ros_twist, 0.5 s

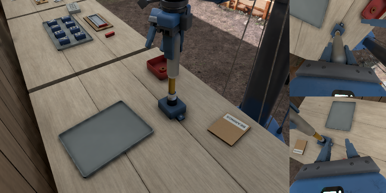R 476 -285 191, 69 12 -71, 17 -99 0, 47. L 539 -165 244, 0 0 -100, -100 -7 0, 37. Base. Camera 1015 162 591, -53 -52 -67, -65 76 -7

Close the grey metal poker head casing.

right_twist: {linear: {x: 0.000, y: 0.000, z: 0.000}, angular: {x: 0.00, y: 0.00, z: 0.00}}
right_gripper: {position: 0.047}
left_twist: {linear: {x: 0.001, y: 0.001, z: -0.020}, angular: {x: -0.01, y: 0.00, z: -0.40}}
left_gripper: {position: 0.028}
cmd_vel: {linear: {x: 0.000, y: 0.000}, angular: {z: 0.000}}
